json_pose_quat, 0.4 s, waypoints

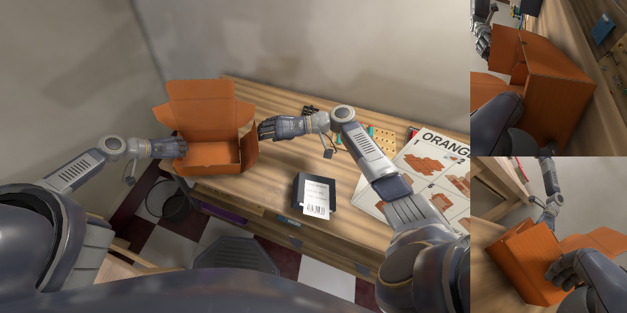R 507 -73 93, 23 53 -82, -30 84 46, 57, tips 15 11 124, 21 83 125, 4 83 125, -13 83 122, -27 85 109. L 458 264 27, 58 -6 -81, -3 100 -9, 4, tips 15 -42 121, 21 -61 125, 4 -61 125, -13 -61 122, -28 -62 109. Base. Head 6 59. Camera 99 6 631, 51 5 -86, 10 -99 0
{"right": {"position": [0.507, -0.073, 0.093], "rotation": [0.151, -0.115, 0.946, 0.262], "gripper": 0.057, "thumb": [0.015, 0.011, 0.124], "index": [0.021, 0.083, 0.125], "middle": [0.004, 0.083, 0.125], "ring": [-0.013, 0.083, 0.122], "little": [-0.027, 0.085, 0.109]}, "left": {"position": [0.458, 0.264, 0.027], "rotation": [0.303, -0.030, 0.952, -0.040], "gripper": 0.004, "thumb": [0.015, -0.042, 0.121], "index": [0.021, -0.061, 0.125], "middle": [0.004, -0.061, 0.125], "ring": [-0.013, -0.061, 0.122], "little": [-0.028, -0.062, 0.109]}, "base": [0.000, 0.000, 0.000], "head": [0.100, 1.032]}

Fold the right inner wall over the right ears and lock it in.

{"right": {"position": [0.498, -0.014, 0.111], "rotation": [0.157, -0.108, 0.956, 0.224], "little": [-0.027, 0.085, 0.110]}, "left": {"position": [0.459, 0.265, 0.023], "rotation": [0.301, -0.031, 0.952, -0.039], "gripper": 0.000, "thumb": [0.017, -0.056, 0.116], "index": [0.020, -0.051, 0.121], "middle": [0.005, -0.055, 0.123], "ring": [-0.012, -0.059, 0.121], "little": [-0.028, -0.060, 0.109]}}
